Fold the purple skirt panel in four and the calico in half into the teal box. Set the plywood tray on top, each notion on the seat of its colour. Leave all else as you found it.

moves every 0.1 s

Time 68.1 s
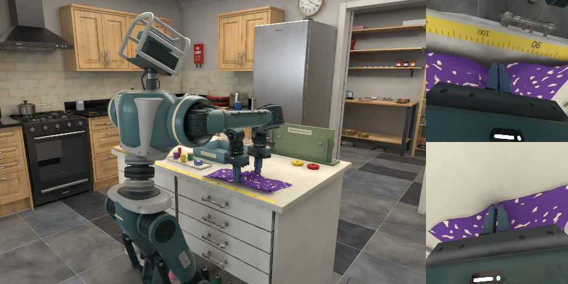C513 R553621602494600493571500430005e554542535 L526622575505600505429500570002e472538618

R500470500 L500471500
R500479500 L500480500
R500490500 L500490500
R500497500
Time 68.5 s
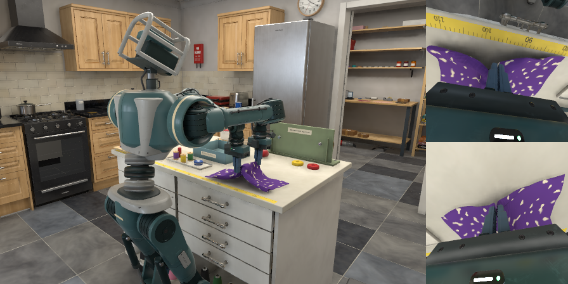C513 R553611602494600494571500430005e555538533 L526612575505600505429500570002e471533619

hold
hold
hold
R502489502503500500500 L502490502
R504476505506500500500 L504477504501501499500
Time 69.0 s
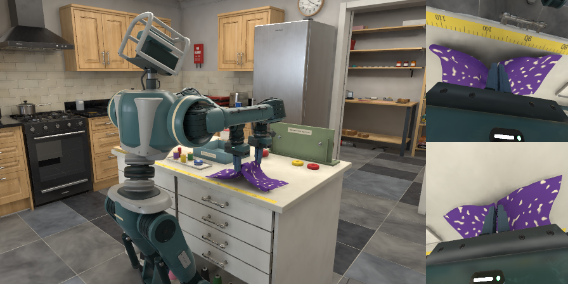C513 R554608603494600496571501430005e555537533 L527610576505600505429500570002e471532619

R507462507510501499500 L506462507502501498500
R508455509512501499500 L507455509503500497500
R511452511514501499500 L510452511504500497500
R513454513514502499500 L513454512504500497500
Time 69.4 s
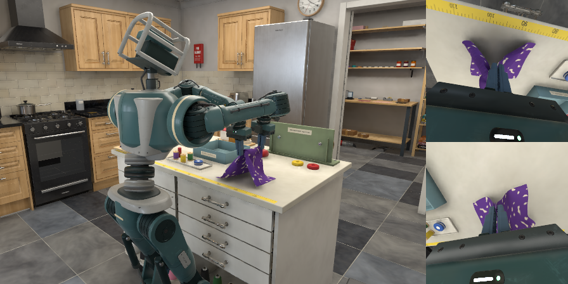C513 R557590606496599514570513430005e557530525 L530591580509599510429500571002e468523620

R518459517514502499500 L518459516503500497500
R523464522515502499500 L523464521503500497500
R529471526516503499500 L528470526504500497500
R533476529516504498500 L533476529505500496500
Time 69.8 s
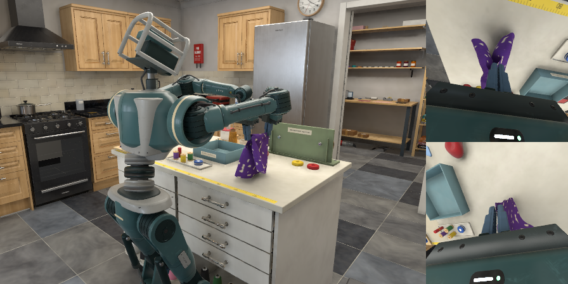C513 R568575616498594535568527431005e557527523 L541576589514598515429499570002e468517618

R534483531516504497500 L535483530506500494500
R534489532516504496500 L535488531508500492500
R534495531516505495500 L535494531510500490500
R534499530516506494500 L534498530511500490500
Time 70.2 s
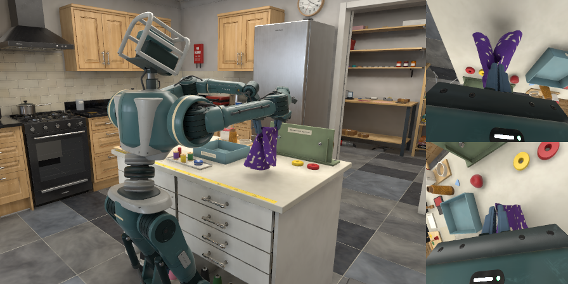C513 R582571629506583555565538434005e557531527 L555572602524593526429499570002e470518613

R531504528515506493500 L532503528512500490500
R527508525513505494500 L528507525511501490500
R517515516509503496500 L518516516507501493500
R508521507504502498500 L509522507503500496500
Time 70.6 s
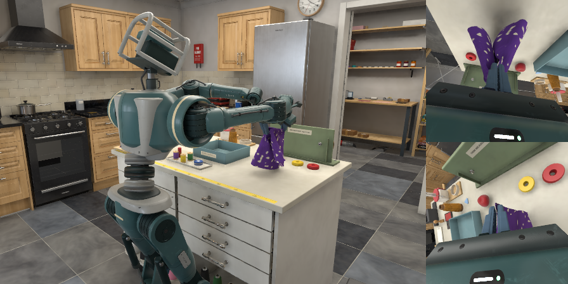C513 R592575637516573567564544437005e556537531 L565576611534586537429498570002e473523609

R502516502 L503516501
L500506500
R499501500
hold
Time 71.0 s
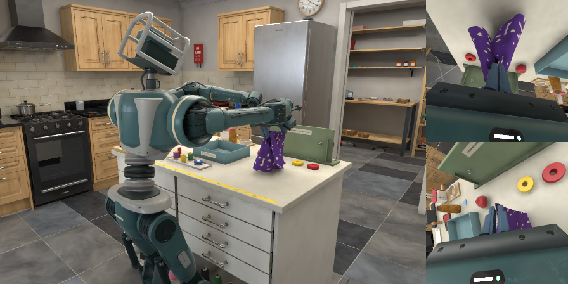C513 R592578638516573567564544437005e556539531 L565579611535586537429498570002e474525610

hold
hold
hold
hold
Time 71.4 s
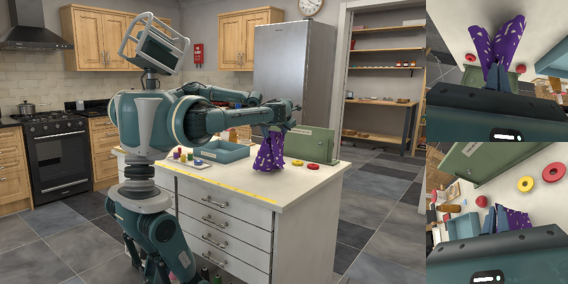C513 R592578638516573567564544437005e556539531 L565579611535586537429498570002e474524610

B500501500
B500504500
L500500500 B500508500
B500512501
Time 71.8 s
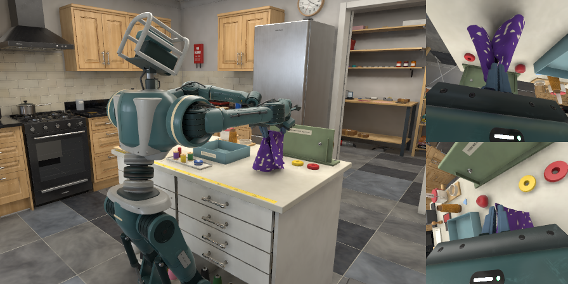C513 R590578639516573567564544437005e555539532 L563579612535586537429498570002e472525611

B501516501
B501520501
B501524501
B501527501
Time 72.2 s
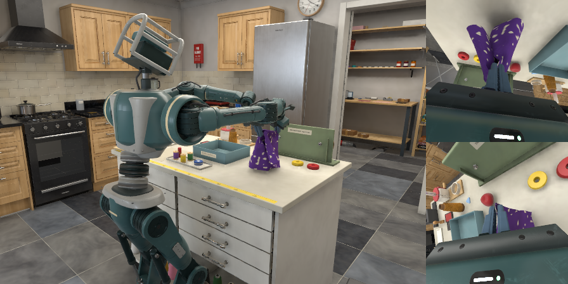C513 R584578646516573567564544437005e549539539 L557579619535586537429498570002e467525617

B501530501
B501532501
B502534502
B502536502
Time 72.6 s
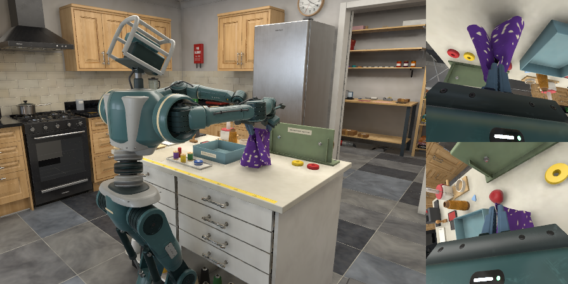C513 R574578657516573567564544437005e540539549 L548579630535586538428498570002e458525626

B502538502
B501539502
B501540502
B501540502
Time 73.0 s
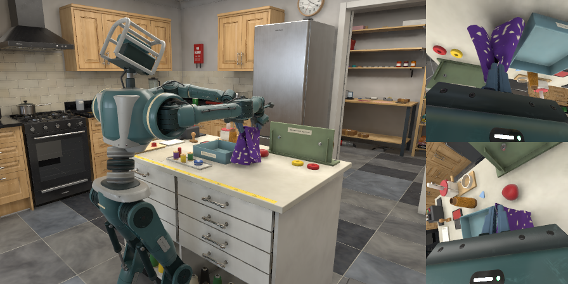C513 R562578670515573567565544437005e529539561 L536579643534586538428498569002e446525639

B502539502
R500500500 B502538502
Re500497500 B502537501
B501536501
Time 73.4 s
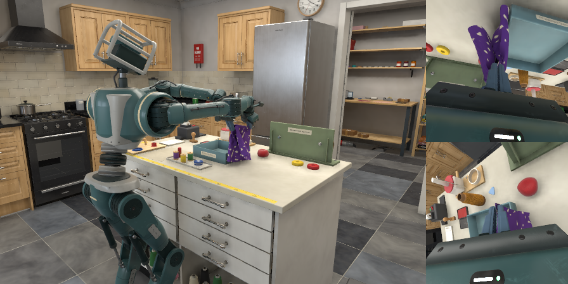C513 R551578682515573567565544438005e518538574 L524579655534586538428499569002e434525651

B501534502
B501531502
B502528501
B501525501
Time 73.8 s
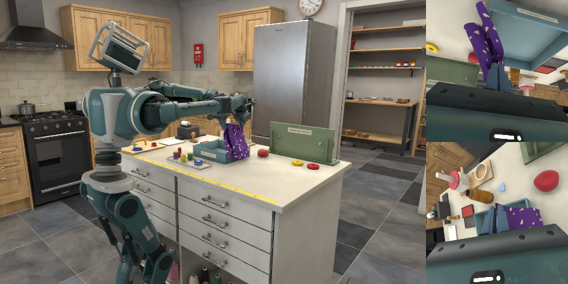C513 R541578692515573567565544438005e509538584 L515579665534586538427499569002e425525660

B501521501
B501518501
R500500499501500500500 B501514501
R501500500 B500510501
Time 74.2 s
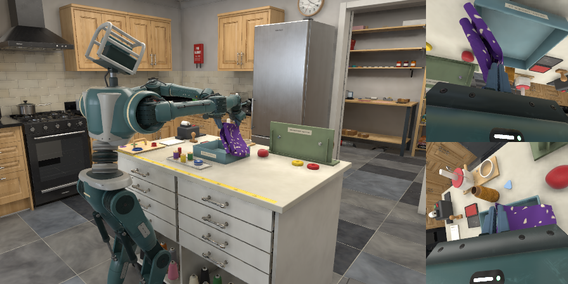C513 R536578698515572567565544438005e503538590 L510579670534586538427499568002e419525666

B500505500
hold
hold
hold
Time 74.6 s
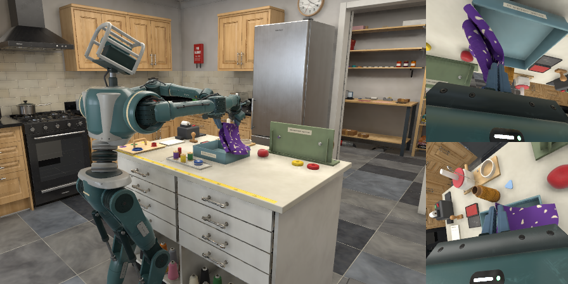C513 R536578698515572567565544438005e502538591 L510579671534586538427498568002e418525667

hold
hold
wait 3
R497507503 L497508503
R493516506500500499500 L493517506500500499500
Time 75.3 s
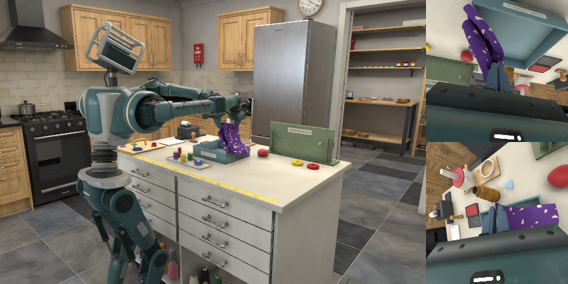C513 R535579698515572568565544438005e502538591 L509580671534586538427498568002e418525668

R489527510 L490526510500500498500
R486531513500500499500 L487531513501500498500
R485533515500500499500 L485533514
R483532516500500499500 L483532515
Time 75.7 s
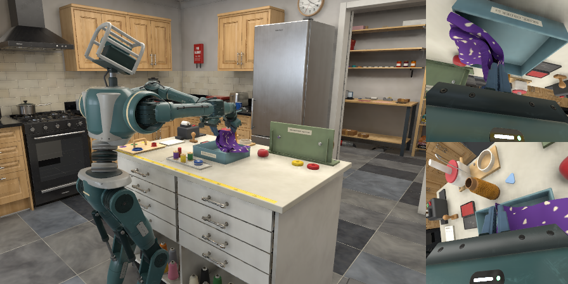C513 R530591704516572567566543438005e500543595 L504592676536585539427500568002e415527676

R482531517 L482530517500499499500
R480529518 L481530518
R480528518 L480528519500500500500
R480526518 L480527519
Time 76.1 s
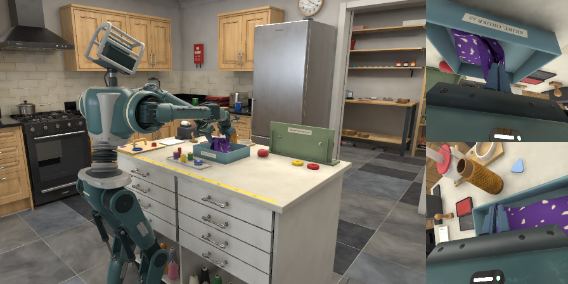C513 R522603711516573567566542438005e496549603 L496605683537584539427500568002e410530684

R480525518 L480526518
R480524517 L481524517
R481522517 L481522517
R482520516 L482520516
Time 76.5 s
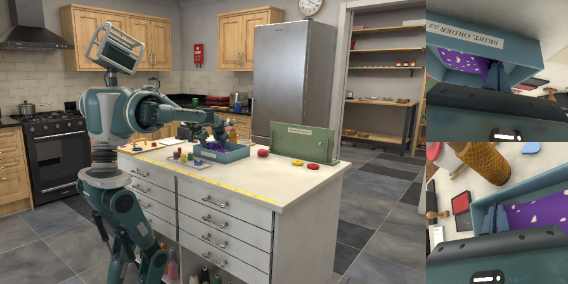C513 R514614718516573567566542438005e489555611 L488615690537584539427500568002e406533691

R486515513 L486516514
R490510509500500499519 L490510509500500500522
R495505505 L494505504
hold
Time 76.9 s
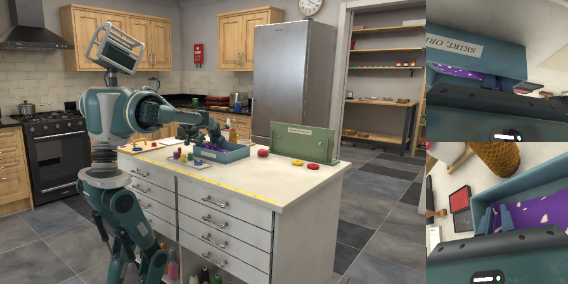C513 R510619723517573567566542438021e483559616 L484620695537584539427500568013e403535694

hold
L501500500
hold
hold
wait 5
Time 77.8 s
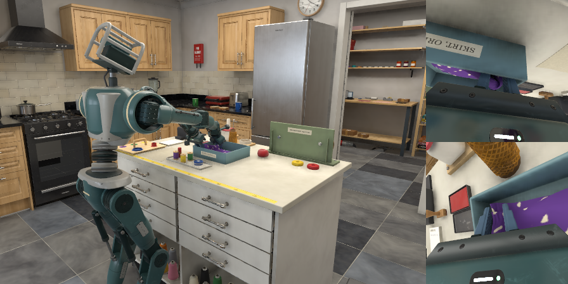C513 R510619723517573567566542438024e483559616 L484620695537584539427500568024e403535694

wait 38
R500498500 L500498500
R499485499500499501500 L499485499498500501500
R499470498499499502500 L498470498496500503500
R498459494496498503500 L497459494493500507500
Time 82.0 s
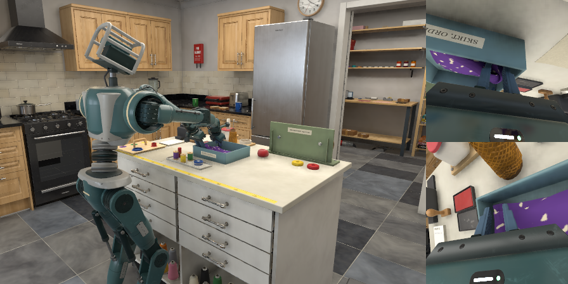C513 R510612722515573567566542438024e486555615 L483614694535586537427501568024e401531695

R496457489493497505531 L495456488490500510531
R491461483490497505500 L490460482489500511500
R483468478486496505500 L483467478489500510500
R475476473480496505500 L475476473491500508500
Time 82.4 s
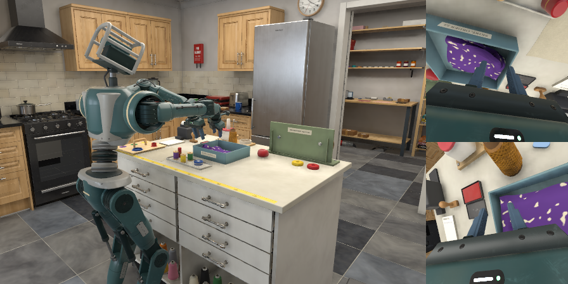C513 R505596716507582556567538436048e490544611 L479598687522595523427500568047e398523695

R469482470476496504500 L469481470492500507500
R465485468475495504500 L465485467493500507500e487483504
R464486467474495504500 L464486467493500507500e487483503
R464485466474496504500 L465486467493500507500
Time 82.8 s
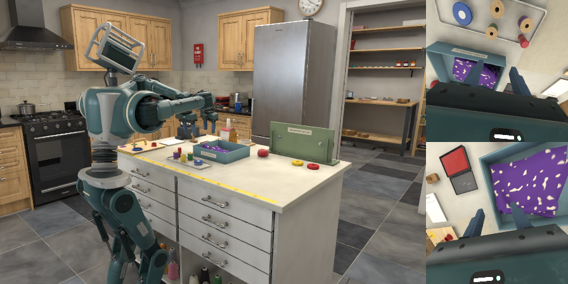C513 R494590704500595530569521431055e487535614 L467591676514598514427501568055e393516697

R465485468475496504500 L466486468493500507500
R473488474480497503500 L472489474495499506500
R481492481485497502500 L481493482496499504500
R490496490 L491497491498500502500
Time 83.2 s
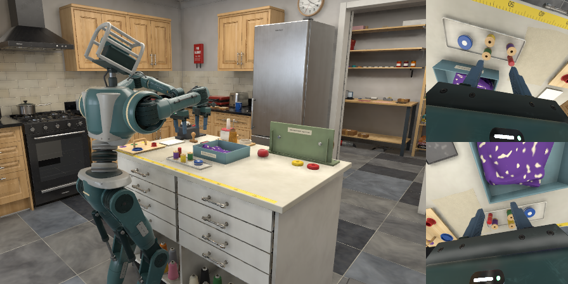C513 R481584692495600499572503431055e481530619 L455586664506600506427500568055e389513699

R496499497497500501500 L497499497
hold
hold
hold
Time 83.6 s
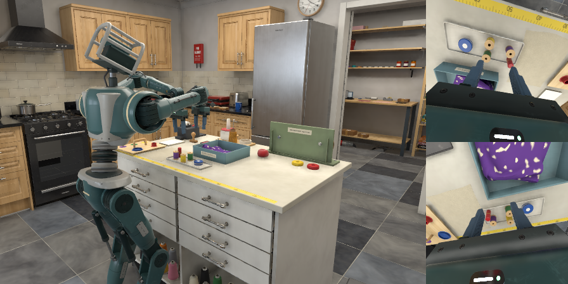C513 R479583691494600494573500431055e481530619 L453585663505600505427500568055e389513699

hold
R499502502500501500500 L490502511499494500500
R497503503500503500500 L477503523499488500500
R494505505500505499500 L464505536499482500500
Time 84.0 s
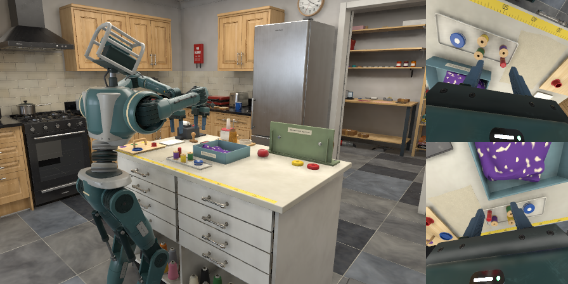C513 R478584691494600494571500429055e480531620 L447586669504600504420501560055e384513702

R492506507500507499500 L457506543498478500500e450499522
R491507507500509500500 L455507545498476500500
R490507506500511500500 L458507543498476501500
R486508504500515499500 L464508538498476501500
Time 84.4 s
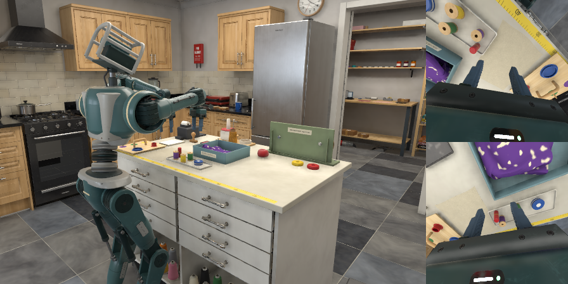C513 R474587694494600495560499420055e477532622 L429589687503600503404502529055e362514711

R483509502500519499500 L472509534499476501500
R479511501500523499500e500498498 L480511528499477501500
R477512500501527499500 L486512524499477501500
R475513499501530499500 L489513522498477500500e487506502
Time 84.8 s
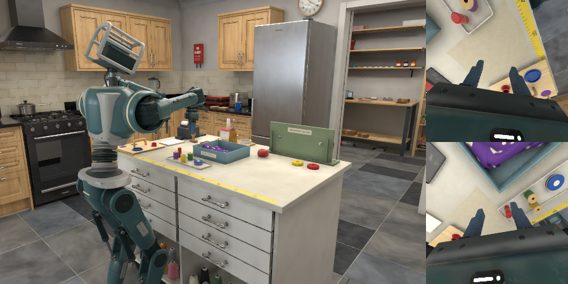C513 R465592694494600497529499404055e477532622 L421594699501600501400501495055e350518713

R475513498500531499500 L490513521498477500500e489504501
R474513499500531499500 L491513520499477500500
R473513499500530499500 L491513520499477500500
R474513499500530499500 L491513520498477500500
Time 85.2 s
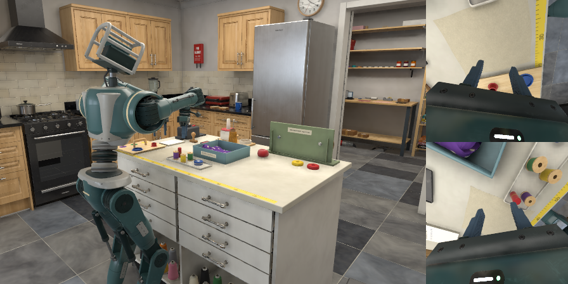C513 R454598694495600499485498401055e477532623 L417599707502600499407501462055e346520714

R474513499500531500500 L491513520498478500500
R474513498501531500500 L491513520499478500500
R475514498501530499500 L492514519499478500500
R478518499500525499500 L493519516499481500500e495515503
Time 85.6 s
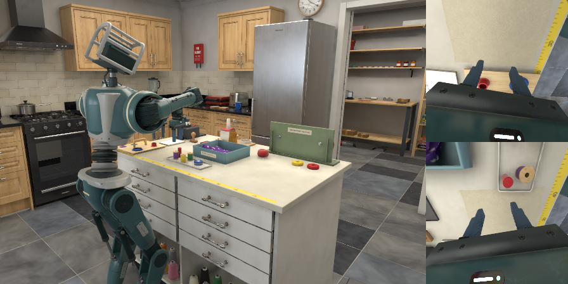C513 R444603693496600502445499417055e474532624 L413605715502600497424500435055e342524715

R483525499500520500500 L495525513499486500500e497520504
R490534499500512500500 L496534508499491500500e502520504
R495539499500506500500 L499539504e507515503
R498537500 L500537501500499500500
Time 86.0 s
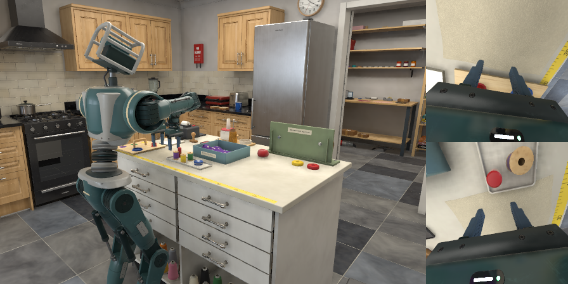C513 R440618693497600502432499427055e471538627 L412620719502600496432499427055e342532716

R500532500 L500532500
R500525500 L500525500
R500519500 L500519500e503511501
R501510500 L500510500e502510501
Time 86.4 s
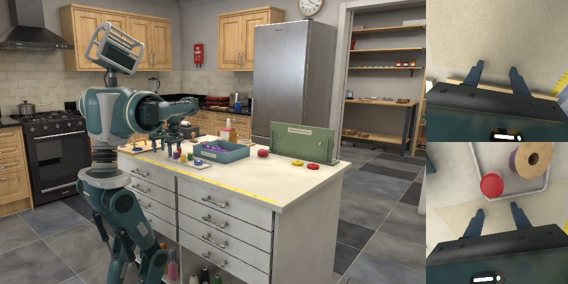C513 R440626693497600502432499427055e469544628 L412627719503600498432500427055e345536717

hold
hold
hold
R498507502 L497508501
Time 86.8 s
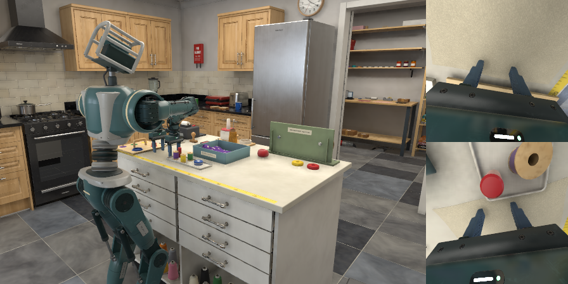C513 R440626693496600502432499427055e469544628 L412627719503600498432500427055e345537717

R496506504 L494506504
R494506506 L492506506
R493506507 L491506507
R494507505 L493506505
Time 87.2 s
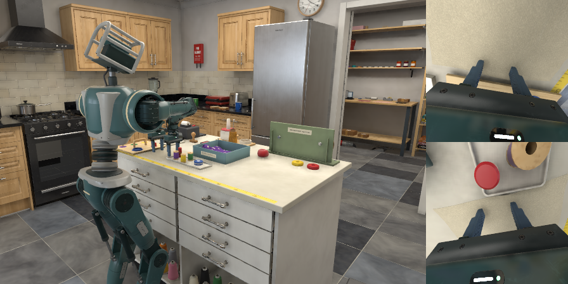C513 R438626695497600502432499427055e467545630 L410627721503600497432500427055e343537717

R497507502500500500490 L495507502499500501490
R499507501500500500490 L497507501499500501490
R499507501500500500490 L497507500499500501490
R500507501500500500490 L498507501499500501490
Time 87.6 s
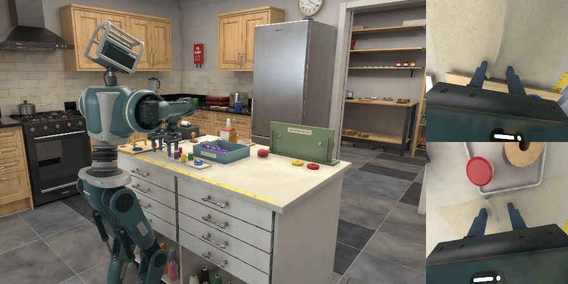C513 R437626695497600501432499427039e466545630 L410627721503600498432500427036e342537717

R501507500500500500490 L498507500499500501490
R501507500500500500490 L498507500499500501490
R501507500500500500490 L498507500499500501490
R501507501500499500490 L498507500499500501490
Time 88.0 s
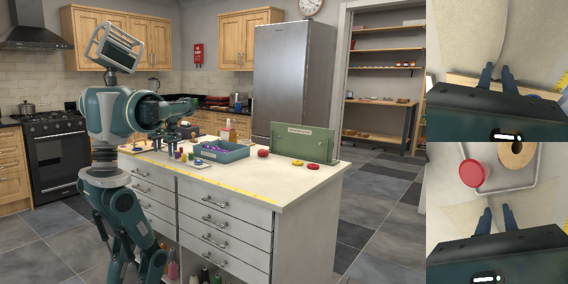C513 R437626695497600502432499427020e466545630 L410627721503600498432500427017e342537717

R501507500500499500490 L498507500499500501490
R501507500500500500491 L498507499499500501492
R501507500500500500493 L498507500499500501494
hold
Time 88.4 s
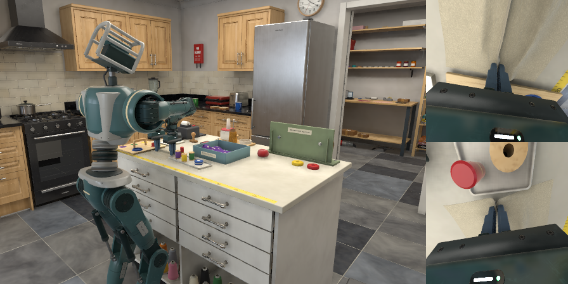C513 R437626695497600502432499427006e466545630 L410627721503600498432500427004e342537717

R502507500500500500495
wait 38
L498507500
hold
L498506500
R502506500
hold
L498505500
R502505500
hold
hold
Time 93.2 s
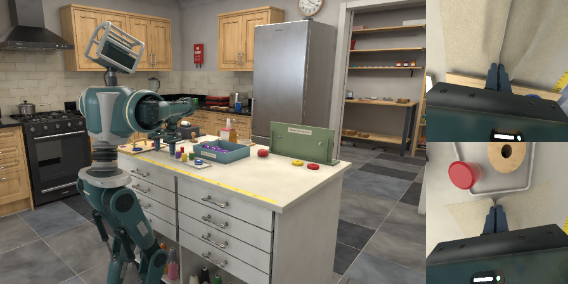C513 R437626695497600502432499427002e466545630 L410627721503600497432500427003e342537717

R499496497 L494496497
R495488495 L490488494
R491481492 L489481493500500500500
R489480490500500499500 L488480491
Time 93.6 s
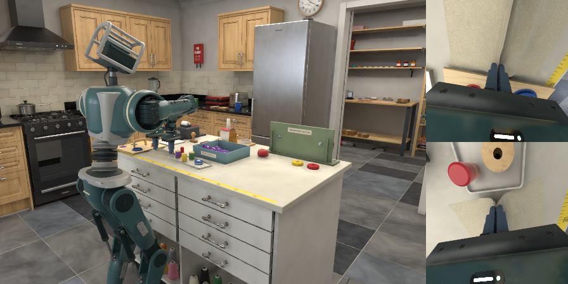C513 R435622693497600502432500427002e467541629 L407623719503600497432499427003e338536716

R489482490 L488482491
R490483491500500500500 L489483491
R492483493 L491482493
R495481495 L494481495
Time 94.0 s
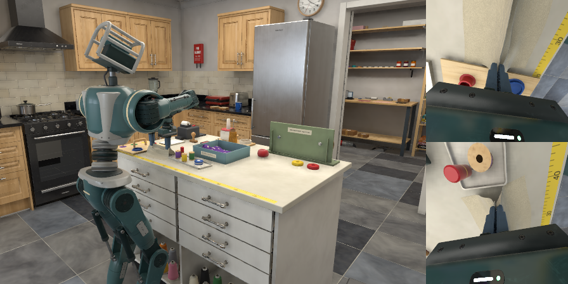C513 R431614690498600503432500427002e469535628 L403615715503600497432500427003e331533715

R497476497 L497477498
R499472498 L498472499e493489496
R500467499e500480495 L499467499e493487496
R500465499 L499464500e495489496
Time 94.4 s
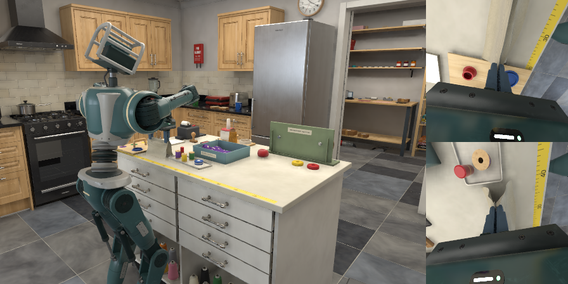C513 R430603689497600503432500427002e470528627 L402604714503600497432500427003e328529713

R500469500 L500469501e496490497
R500479500 L500479501
R501489500 L500490500
hold
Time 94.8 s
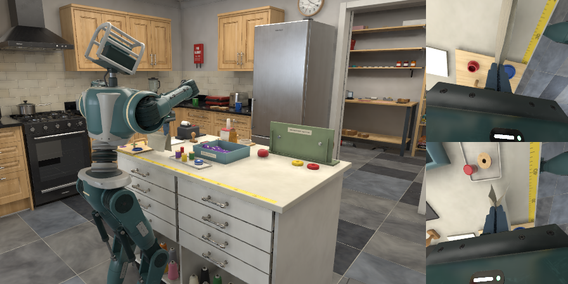C513 R430593689498600503432500427002e469523625 L402594714503600497432499426003e326526712

hold
hold
hold
hold
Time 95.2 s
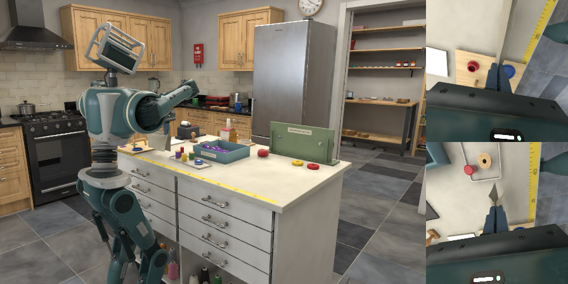C513 R430593689498600503432500427002e469523625 L402594714503600497432499426003e326526712

hold
hold
hold
hold
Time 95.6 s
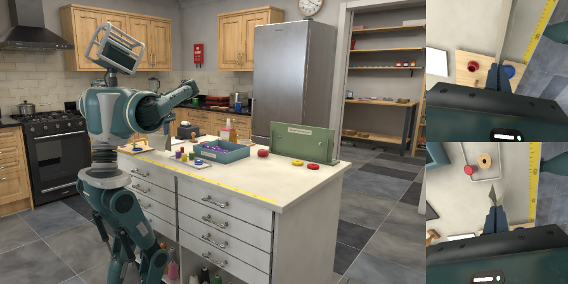C513 R430593689498600503432500427002e469523625 L402594714503600497432499426003e326526712

hold
hold
hold
hold
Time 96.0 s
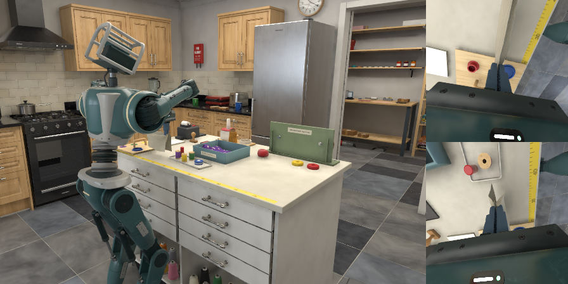C513 R430593689498600503432500427002e469523625 L402594714503600497432499426003e326526712

hold
hold
hold
hold
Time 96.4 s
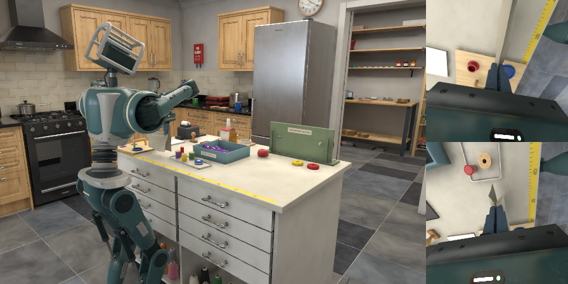C513 R430593689498600503432500427002e469523625 L402594714503600497432499426003e326526712

hold
hold
hold
hold
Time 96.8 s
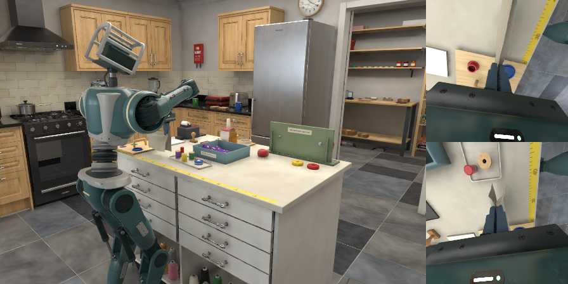C513 R430593689498600503432500427002e469523625 L402594714503600497432499426003e326526712

hold
hold
R503488501 L503487502501500499500
R508474502501500499500 L507474502502500497500
R515463502503500497500 L514463503502500495500
